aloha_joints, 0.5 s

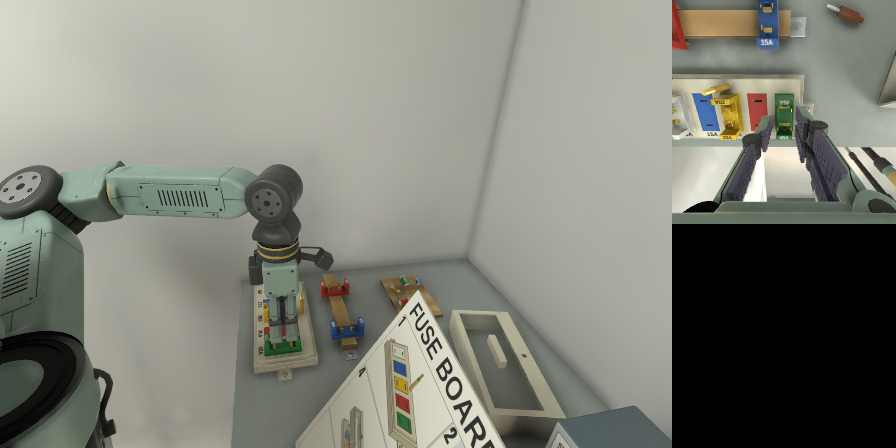R joints -88 110 68 128 61 94 -20, 546 100 79, 0 0 -100, -42 -91 0, 29. Torso joints 582. Base. Camera 336 -334 524, 53 71 -46, 81 -59 2
[-1.530, 1.923, 1.193, 2.238, 1.067, 1.634, -0.356, 0.24, 0.582, 0.000, 0.000, 0.000]

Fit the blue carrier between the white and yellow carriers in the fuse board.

[-1.277, 1.984, 1.282, 1.964, 1.082, 1.661, -0.334, 0.24, 0.582, 0.000, 0.000, 0.000]
